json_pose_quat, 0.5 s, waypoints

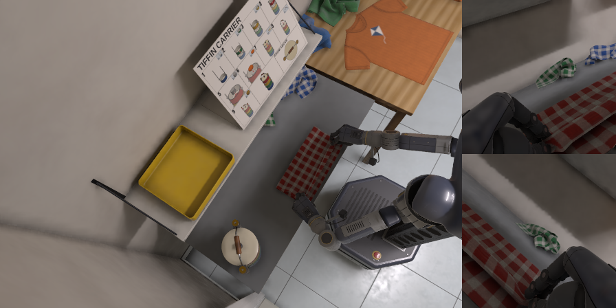R 392 -38 32, 47 12 -88, 85 22 48, 0, tips 13 39 125, 25 48 125, 6 52 126, -10 43 56, -22 42 51. L 385 246 31, 39 -41 -82, -86 15 -48, 0, tips 16 -40 125, 25 -50 125, 8 -47 125, -10 -43 56, -22 -42 51. Base. Camera 296 580 1484, 29 -21 -93, -82 -56 -13
{"right": {"position": [0.392, -0.038, 0.032], "rotation": [0.155, 0.591, 0.767, 0.196], "gripper": 0.000, "thumb": [0.013, 0.039, 0.125], "index": [0.025, 0.048, 0.125], "middle": [0.006, 0.052, 0.126], "ring": [-0.010, 0.043, 0.056], "little": [-0.022, 0.042, 0.051]}, "left": {"position": [0.385, 0.246, 0.031], "rotation": [0.029, -0.583, 0.756, -0.295], "gripper": 0.000, "thumb": [0.016, -0.040, 0.125], "index": [0.025, -0.050, 0.125], "middle": [0.008, -0.047, 0.125], "ring": [-0.010, -0.043, 0.056], "little": [-0.022, -0.042, 0.051]}, "base": [0.000, 0.000, 0.000]}

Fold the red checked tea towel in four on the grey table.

{"right": {"position": [0.373, -0.039, 0.021], "rotation": [0.163, 0.587, 0.767, 0.202], "thumb": [0.017, 0.064, 0.115], "index": [0.020, 0.038, 0.121], "middle": [0.005, 0.041, 0.120], "ring": [-0.010, 0.044, 0.056], "little": [-0.021, 0.041, 0.052]}, "left": {"position": [0.367, 0.247, 0.021], "rotation": [0.034, -0.581, 0.756, -0.301], "thumb": [0.018, -0.065, 0.114], "index": [0.020, -0.038, 0.121], "middle": [0.005, -0.037, 0.119], "ring": [-0.010, -0.044, 0.055], "little": [-0.021, -0.042, 0.051]}}
